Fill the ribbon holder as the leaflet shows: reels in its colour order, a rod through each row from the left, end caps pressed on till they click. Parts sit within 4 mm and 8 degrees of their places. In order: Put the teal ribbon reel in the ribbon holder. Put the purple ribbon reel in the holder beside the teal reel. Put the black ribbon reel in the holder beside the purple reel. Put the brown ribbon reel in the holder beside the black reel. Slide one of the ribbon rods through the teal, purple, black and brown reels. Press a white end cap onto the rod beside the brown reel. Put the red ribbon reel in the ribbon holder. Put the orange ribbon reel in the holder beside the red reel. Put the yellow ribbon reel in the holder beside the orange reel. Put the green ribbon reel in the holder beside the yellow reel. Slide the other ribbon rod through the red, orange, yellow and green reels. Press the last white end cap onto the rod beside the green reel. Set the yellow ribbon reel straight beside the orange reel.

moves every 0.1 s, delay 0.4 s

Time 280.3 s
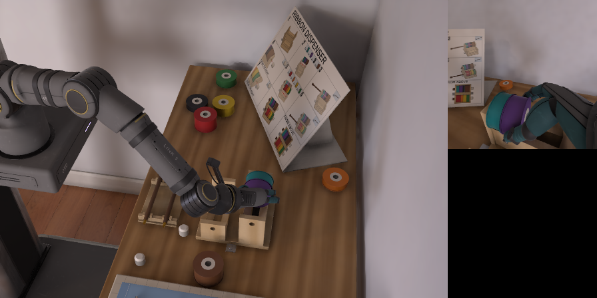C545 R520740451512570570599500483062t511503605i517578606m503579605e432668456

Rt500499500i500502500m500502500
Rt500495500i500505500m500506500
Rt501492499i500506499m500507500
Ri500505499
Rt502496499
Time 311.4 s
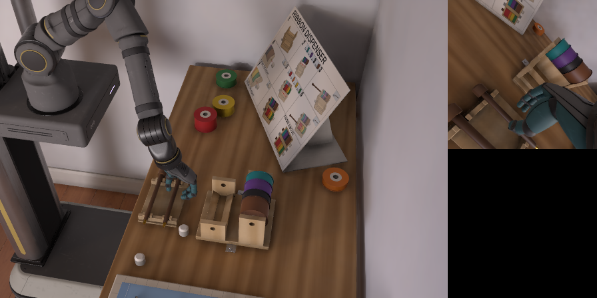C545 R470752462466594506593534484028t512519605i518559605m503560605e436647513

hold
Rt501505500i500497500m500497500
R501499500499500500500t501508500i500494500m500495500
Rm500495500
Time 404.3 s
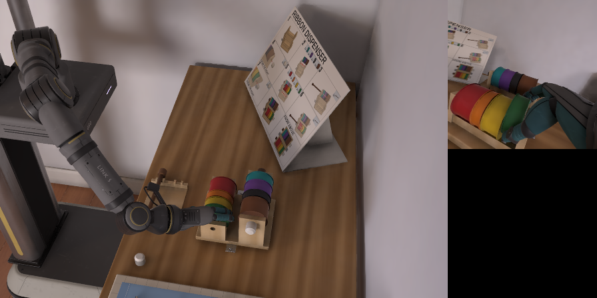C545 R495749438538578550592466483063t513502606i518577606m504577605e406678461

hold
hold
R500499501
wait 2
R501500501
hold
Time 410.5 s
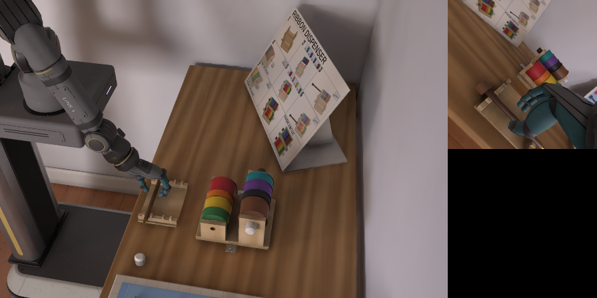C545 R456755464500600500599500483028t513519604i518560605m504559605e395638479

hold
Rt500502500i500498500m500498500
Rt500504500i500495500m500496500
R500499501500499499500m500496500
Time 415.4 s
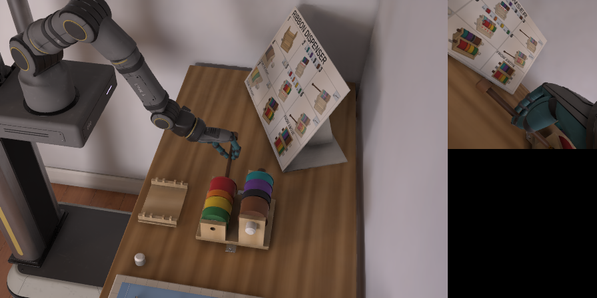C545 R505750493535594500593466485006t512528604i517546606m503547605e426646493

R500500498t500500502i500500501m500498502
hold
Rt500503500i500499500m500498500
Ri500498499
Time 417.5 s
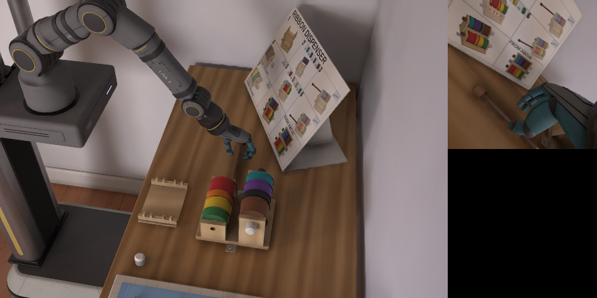C545 R510754499501600504599500484028t512519604i518560606m504560605e433648503

R500505499
R500513499
R500518500
R500518500
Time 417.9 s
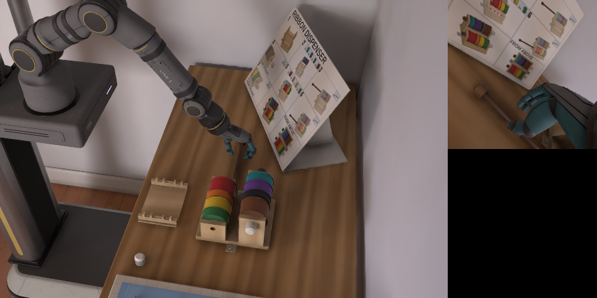C545 R510755499501600504599500484028t512519604i518560606m504560605e433648504

R500512500
hold
hold
hold
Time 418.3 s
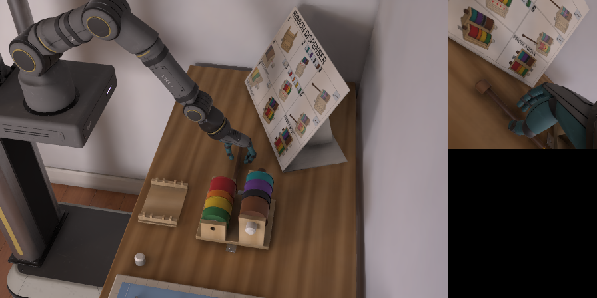C545 R511759499501600504599500484028t512519604i518560606m504560605e435651503

Rt500504500i500495500m500496500
Rt500505500i500494500m500495500
Rt500505500i500494500m500495500
Rt500504500i500494500m500495500
Rt500504500i500494500m500495500
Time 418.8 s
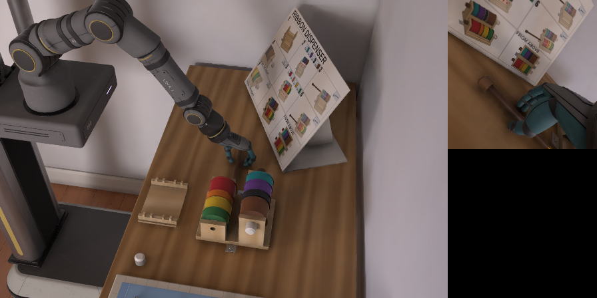C545 R511762499501600504599500484028t512519604i518560606m504560605e436653503

Rt500504500i500494500m500495500
Rt500504500i500493500m500495500
Rt500504500i500493500m500495500
Rt500499500i500498499m500495500
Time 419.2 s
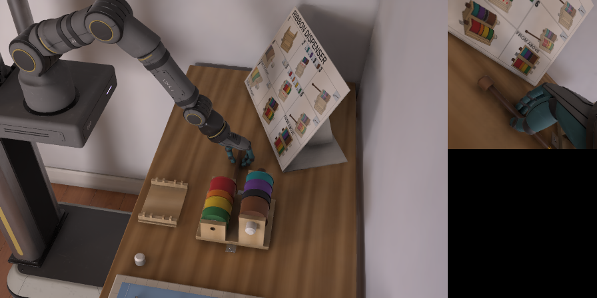C545 R511762499501600504599500484015t513525604i518552606m504553605e436653503

Rt500502500i500498499m500499500
Rt501507498i499494498m500500499
Rt501513497i499491498m500499499
Rt501514495i499489496m500497498
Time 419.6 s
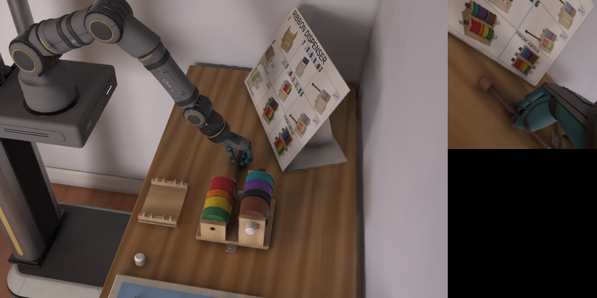C545 R511762499501600504599500484008t513527605i518547607m504548606e436653503

Rt501513496
Ri499490496m500496498
Rt502512496
hold
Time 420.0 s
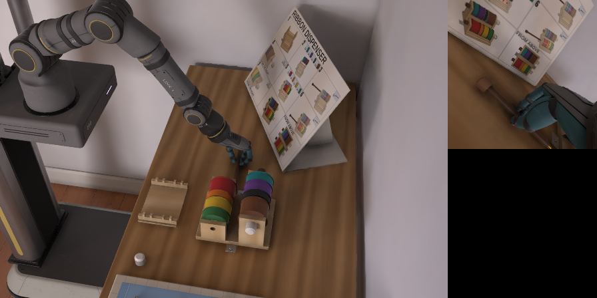C545 R511762499501600504599500484007t512528605i518546607m504548605e436653503

hold
hold
hold
Rt502508498i500494498m500498499
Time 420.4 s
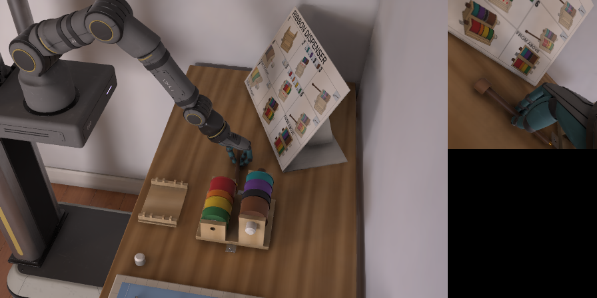C545 R511762499501600504599500484006t512528605i518545606m504548605e436653503

Rt500502500i500499500m500499500
Rt500499500i500501500m500501500
Rt500499500i499501500m500502500
Rt500498500i500502500m500502500
Rt500498500i500503500m500503500
Rt500496500i500507499m500504500
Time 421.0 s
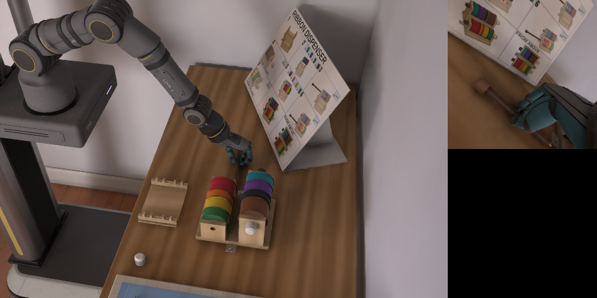C545 R511762499501600504599500484007t512527605i518546606m504548605e436653503

Rt501498500i500507499m500504500
Rt501500499i500505499
Ri500502500
Rt500501500
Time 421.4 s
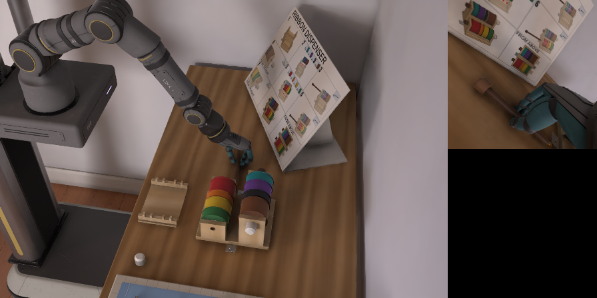C545 R511762499501600504599500484012t512525605i518548606m503550605e436653503

Rt500501500
R499499500
hold
hold
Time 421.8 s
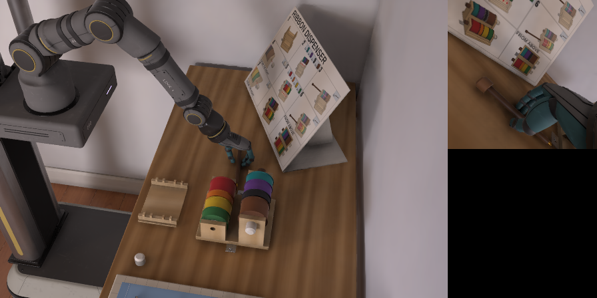C545 R511762499501600504599500484018t513524604i518554605m503554605e436653503

hold
R501500500500497500500t500503500i500495500m500496500
R502500499500494500500t500504500i500494500m500495500
Rt500504500i500494500m500495500
R501500499500497500500t500504500i500493500m500495500
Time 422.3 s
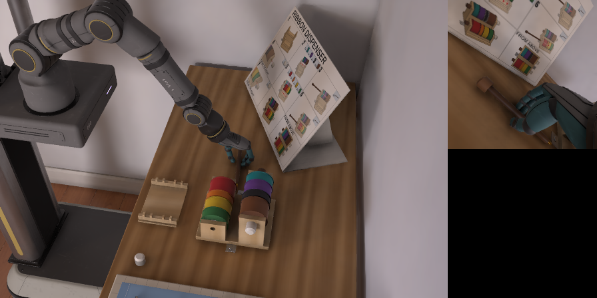C545 R510761499501600504599500484018t513524604i518555606m503554605e436653503

Rt500499500i500493500m500494500
Rt500502500i500497499m500499500
Rt501507498i499496498m500499499
Rt501513496i499495496m500499498
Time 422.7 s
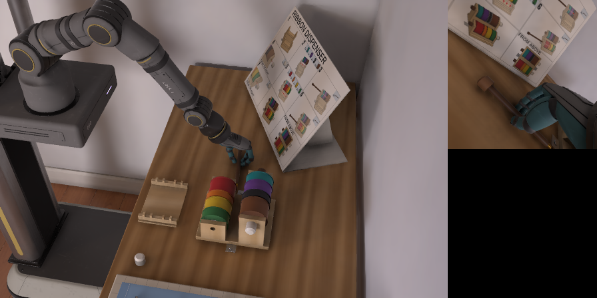C545 R511762499500600504599500489010t513527604i518549606m503550605e435654500

Rt501514496i499495497m500498498
Rt501514496i500493496m500496498
Ri500491497
R499493499m500495499
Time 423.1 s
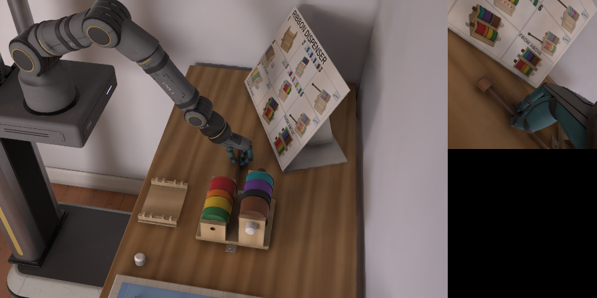C545 R511762499500600504600500490008t513526605i518546606m503547606e435654500

R498483499499501498500
R496478499499502495500
R494481498498503491500
R491487497497503488500
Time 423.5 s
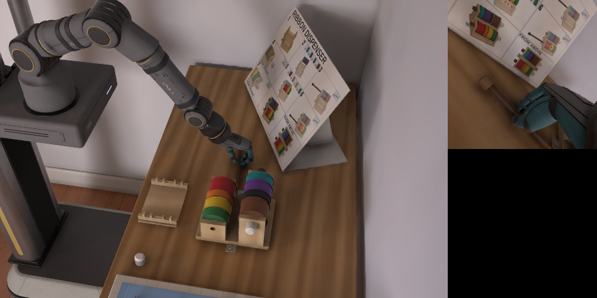C545 R511762499500600504600500490006t512529604i518547606m503548605e435654500

R490490496496504486500
R490492497496504486500
R491492497497504486500
R491493496497503487500
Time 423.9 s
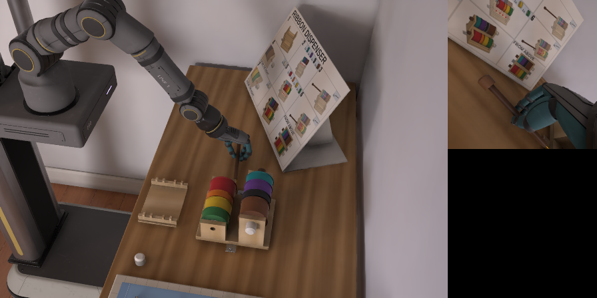C545 R510755499506600503599494488006t512528605i518546606m503547606e432649501

R492495494498503490500
R495497494498502493500
hold
hold
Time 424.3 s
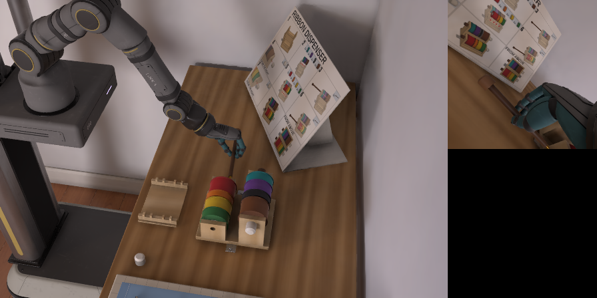C545 R507752497524597497596476484006t512528605i518546606m503547606e430645502

hold
R499500498499501501500
R499500497497501501500
R499499496497502501500
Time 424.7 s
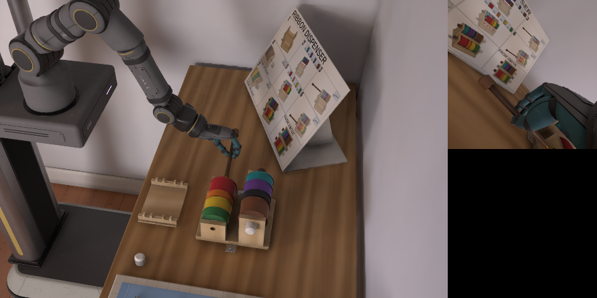C545 R505750495534594494592466482006t512528605i518546606m503547606e430645501

R499499497497502500500
R500500498498501500500
R500500499
hold
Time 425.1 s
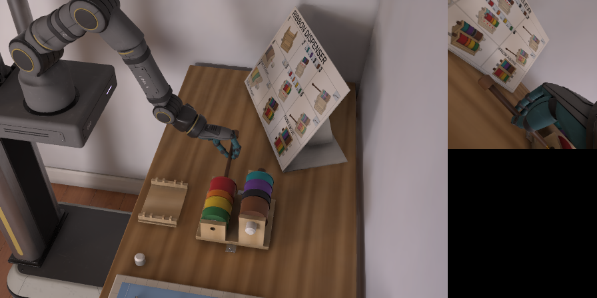C545 R505751495533594491592466482006t512528605i518546606m503547606e430645501

hold
R499500496
R499500493t503513496
R498500490
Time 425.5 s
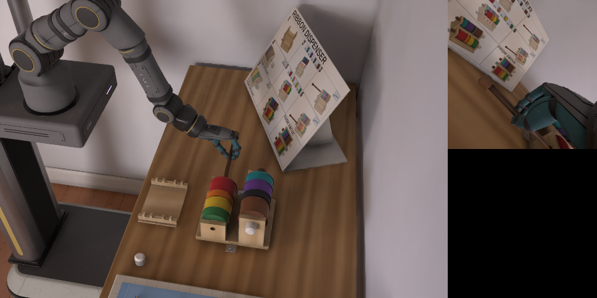C545 R505750494533594489592466482006t512528605i518546606m503547606e430645503

R498500491
R499499492
R500499495
R500499496
hold
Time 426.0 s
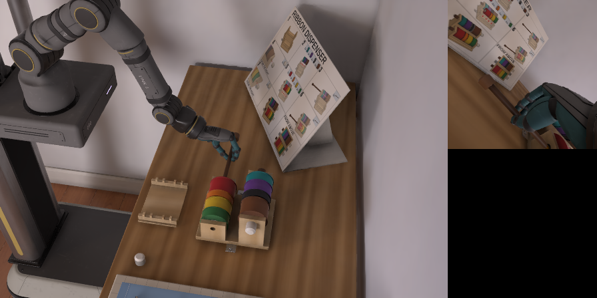C545 R504750492533594489592466482006t513528605i519546606m503547606e430645502

R499500498
hold
Rt500513496
hold
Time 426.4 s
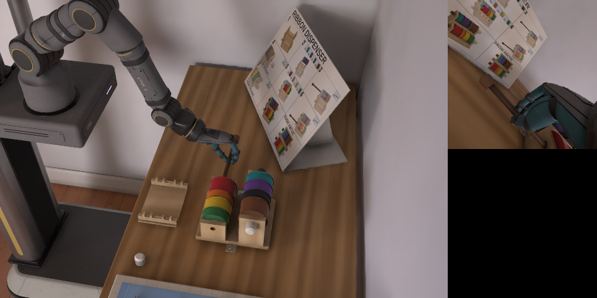C545 R504750490533594489592466482006t514528605i519546606m503547606e429645501

hold
R501500504
R502500509
R503500513
R502499513m501495497
R501499509
hold
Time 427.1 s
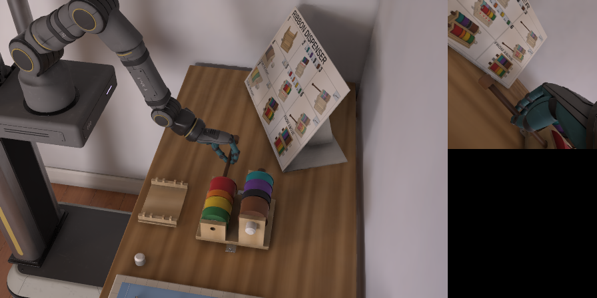C545 R504750490533594489592466482006t513528605i519546606m503547606e429645501

hold
hold
R500500500502499500500
R501500500504498500500
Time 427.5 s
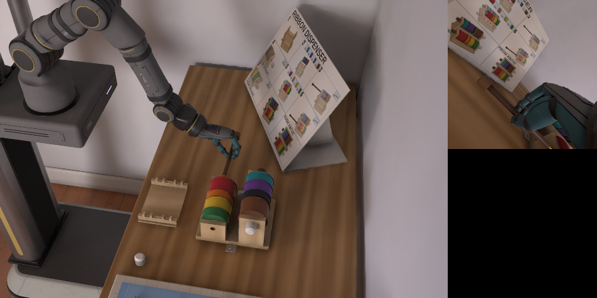C545 R505750495533594489592466482006t513528605i519546606m504547605e430645503

R501500500505498500500
R501500500504498499500
hold
hold
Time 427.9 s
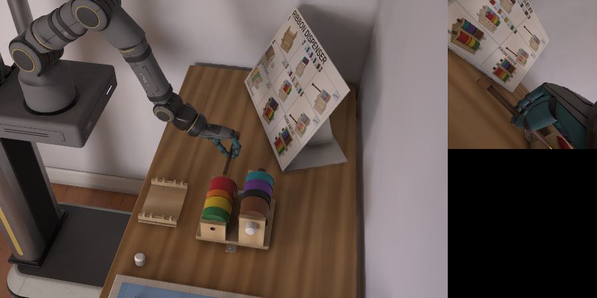C545 R505750495533594490592466482006t513528605i519546606m504547605e430645503

hold
R499499495501500500500
R498499490502499500500
R497499486
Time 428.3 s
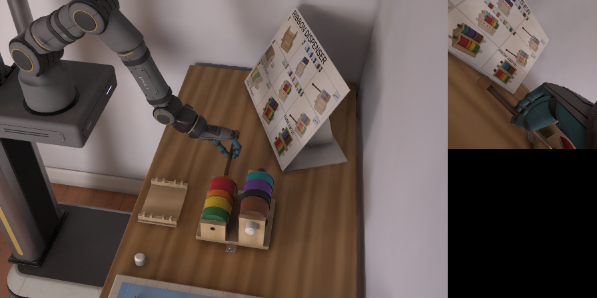C545 R505751495534594495592466483006t513528605i519546606m504547605e430645500

R498499487
R498500490
R499500494
R499500496
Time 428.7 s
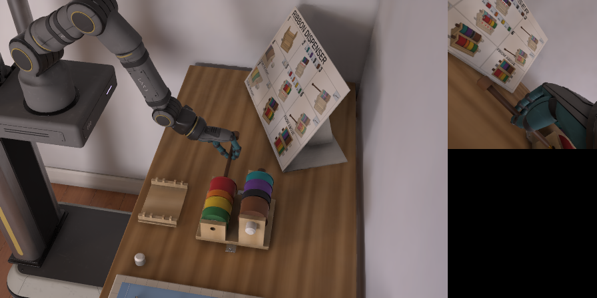C545 R505750493534594496592466483006t513528605i519546606m504547605e429645499

hold
R500499498
hold
hold
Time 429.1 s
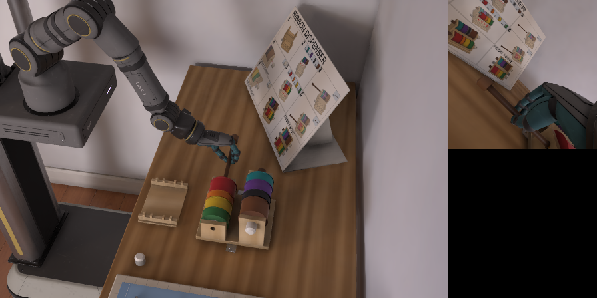C545 R504750490534594497593466483006t513528605i519546606m504547605e428646496

R500500500i498491496m500496499
hold
hold
hold
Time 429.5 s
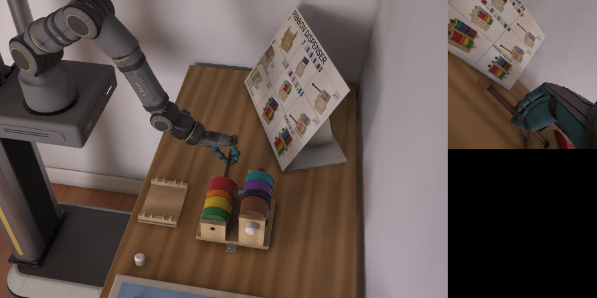C545 R504750489534594497593466483006t513528605i519546606m504547605e428646496

R499500493
R498500486
R496500477
R495500471
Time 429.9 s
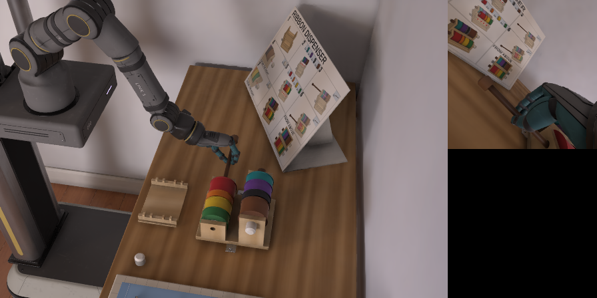C545 R504750489534594497593466483006t512528605i517546606m503547606e428646496

R494500469
R495500472
R496500482
hold
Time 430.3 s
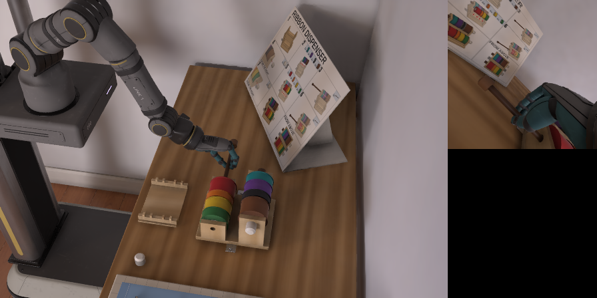C545 R503750484534594497593466483006t512528605i517546606m503547606e427646494

hold
hold
Rt501510497i500494498m500497498
Rt500503499i500498499m500499499
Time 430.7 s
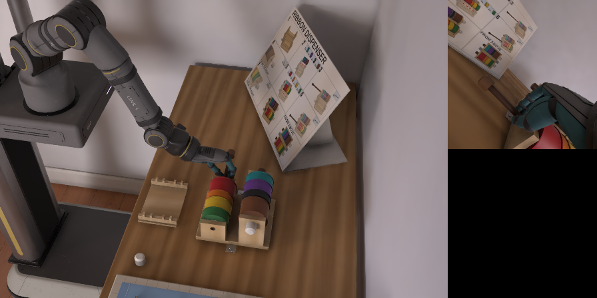C545 R501751475534594497593466483006t512528605i517546606m503547606e424647488

Rt500499500i500501500m500501500
Rt500499500i500501500m500501500
Rt500498500i500502500m500502500
Rt500498500i500502500m500503500
Rt500495500i500507500m500507500
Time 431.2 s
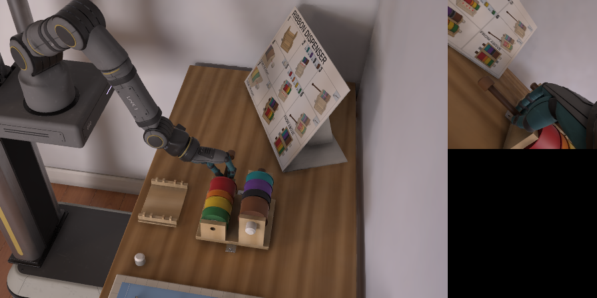C545 R501751475534594497593466483007t512528605i517547606m503547605e424647488

Rt500491500i500512500m500511500
Rm500510500
Rt501496500
hold
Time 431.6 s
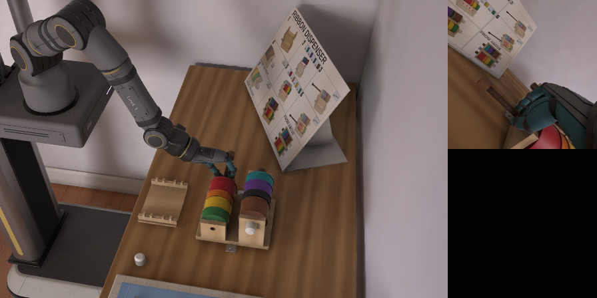C545 R501751475534594497593466483011t512525605i517549606m503550606e424647488

Ri501501500
hold
hold
hold
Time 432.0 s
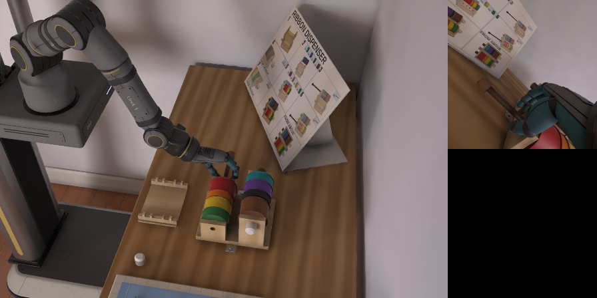C545 R501751475534594497593466483030t512518605i517560606m503561606e424647488

hold
R501499502
R503500513499500500500
R505500527498500500500
R506501537497500500500
R506500540496500500500
R506501538
R505501532497500500500
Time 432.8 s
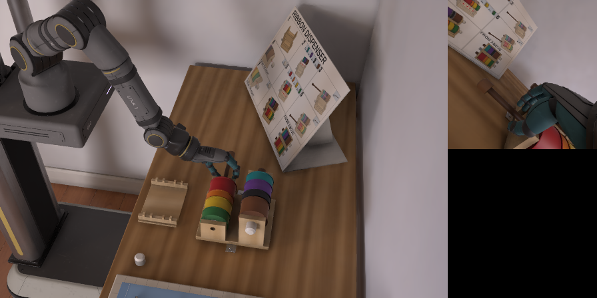C545 R502751476534594497593466483031t513518605i518561606m503561606e424647489

R504500519
hold
hold
R500500500
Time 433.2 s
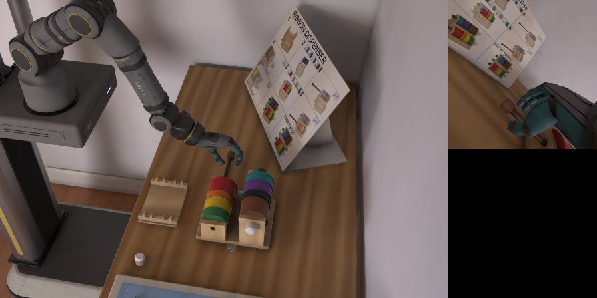C545 R504751490534594493593465485031t513518605i518561606m503561606e429646498

hold
Rt500504500i500495500m500497500
R500500500500501501500t500506500i500493500m500494500
Rt500506500i500493500
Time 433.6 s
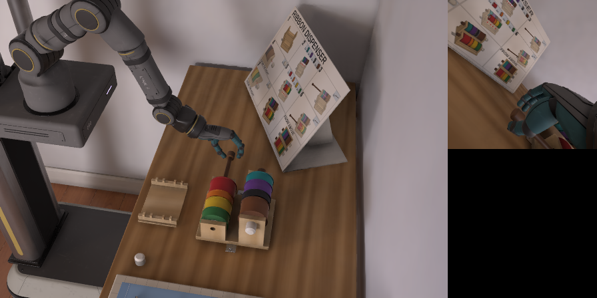C545 R505751495534594491592465485031t513518605i518561606m503561606e430646502

Rt500506500i500493500m500494500
Rt500503500m500494500
Rt500500499i500498499m500494499
Rt500506498i499494498m500499499
Rt501514496i499492497m500499498
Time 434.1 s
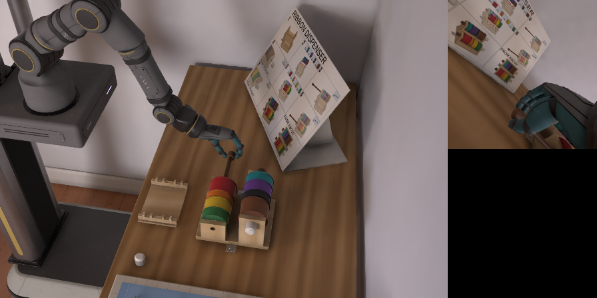C545 R505751495533594491593466484021t513522605i518555606m503557606e430645502

Rt502519495i499489497m500497498
hold
Ri499488496m501495498
hold
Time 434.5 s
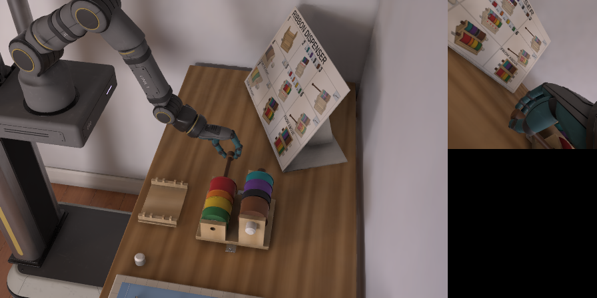C545 R505751495533594491593466484019t513521605i518553606m503553606e430645502

R500500499501500500500
R500499499
R499498498502500499500
R499497494502500499500
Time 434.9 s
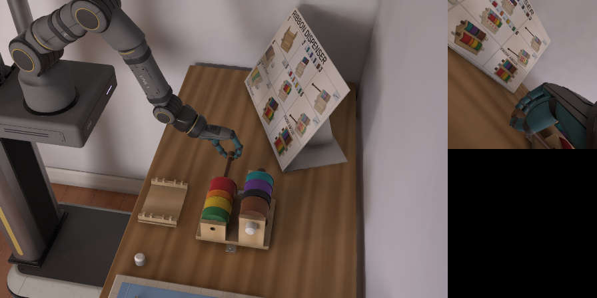C545 R505751495533594491593466484017t513524605i518553606m503554605e430645502

R498498489502500499500
R496499479502500500500
R495500471
R494500466500500500500
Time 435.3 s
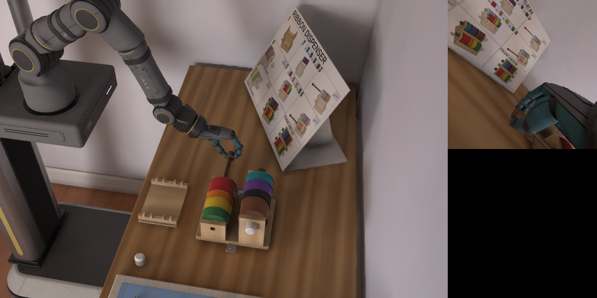C545 R505751495533594492593466484017t513524605i517553606m504554605e430645501

R494501466499500500500
R495501471e492503483
R496501478499500500500e494503486
R497501486499500500500e496502491
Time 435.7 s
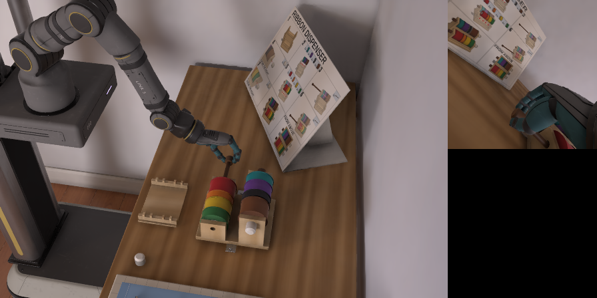C545 R504750489534594494592466483017t513524605i517553606m504554605e428646497

R498501492
R499501495
R500501495
hold
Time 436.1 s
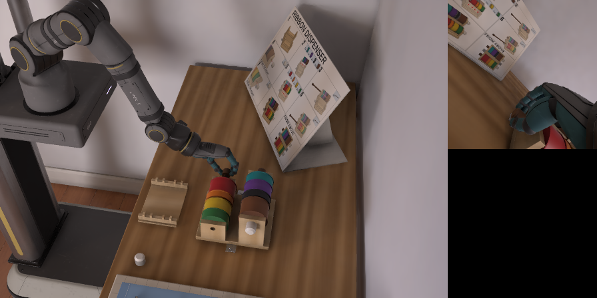C545 R502751478534594493592466483017t513524605i517553606m504554605e425647491

hold
hold
hold
R500500499
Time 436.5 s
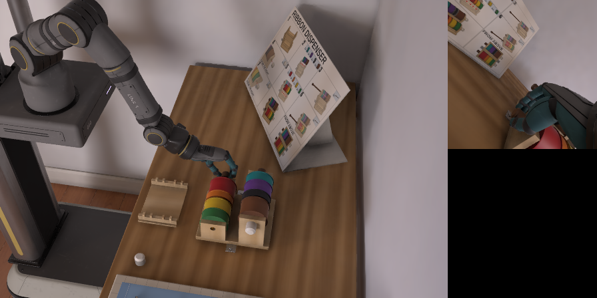C545 R501751475534594493592465484017t513524605i517553606m504554605e425647489

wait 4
Rt501516495i500488496m499496499
hold
hold
hold
Rt501508498i500494498m500498499
Rt501500500i499500500m501500500
Rt500499500i500501500m500501500
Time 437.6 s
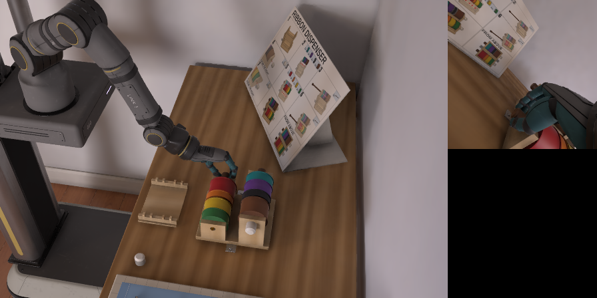C545 R501751475534594493592465484017t513524605i518553606m503554605e424647489

Rt500498500i500501500m500502500
Rt500498500i500502500m500502500
Rt500497500i500503500m500503500
Rt500494500i500508499m500506500
R500499500t500496500i500506499
hold
